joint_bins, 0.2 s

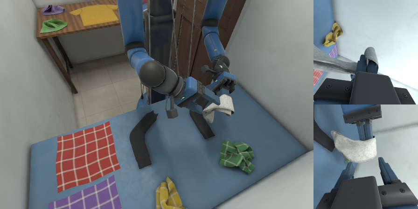R joints 7 -1 118 52 -88 -143, 498 -89 1031, 40 75 -53, 31 43 85, 65. L joints -24 -15 107 -123 10 -132, 505 -15 1006, 83 -55 -6, 20 20 96, 6. Torso joints 739. Base. Camera 718 -380 1444, -55 25 -79, 39 92 2

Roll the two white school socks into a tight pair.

127 130 129 127 126 131 176 127 128 131 101 128 100 1 128 128 128 128
